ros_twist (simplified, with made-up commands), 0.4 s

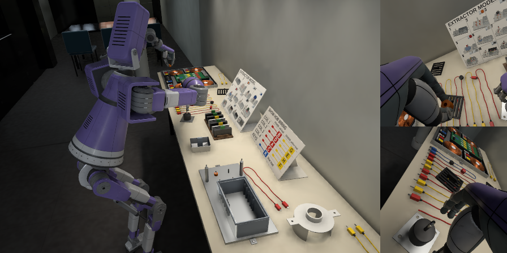R 552 169 112, 0 0 -100, 62 79 0, 70, tips 15 4 125, 23 89 126, 6 90 125, -10 40 66. L 538 321 367, 0 0 -100, -99 15 0, 4, tips 16 -33 124, 16 -59 126, 6 -45 63, -10 -43 56. Base. Camera -383 -1170 883, 50 71 -49, 80 -60 -6

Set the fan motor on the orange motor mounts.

right_twist: {linear: {x: 0.010, y: 0.055, z: -0.030}, angular: {x: 0.00, y: -0.02, z: 0.00}}
right_gripper: {position: 0.070}
right_thumb: {thumb_x: 0.000, thumb_y: 0.000, thumb_z: 0.000}
right_index: {index_x: 0.000, index_y: 0.000, index_z: 0.000}
right_middle: {middle_x: 0.000, middle_y: 0.000, middle_z: 0.000}
right_ring: {ring_x: 0.000, ring_y: 0.000, ring_z: 0.000}
left_twist: {linear: {x: 0.000, y: 0.000, z: 0.000}, angular: {x: 0.00, y: 0.00, z: 0.00}}
left_gripper: {position: 0.000}
left_thumb: {thumb_x: 0.000, thumb_y: 0.000, thumb_z: 0.000}
left_index: {index_x: 0.000, index_y: 0.000, index_z: 0.000}
left_middle: {middle_x: 0.000, middle_y: 0.000, middle_z: 0.000}
left_ring: {ring_x: 0.000, ring_y: 0.000, ring_z: 0.000}
cmd_vel: {linear: {x: 0.000, y: 0.000}, angular: {z: 0.000}}
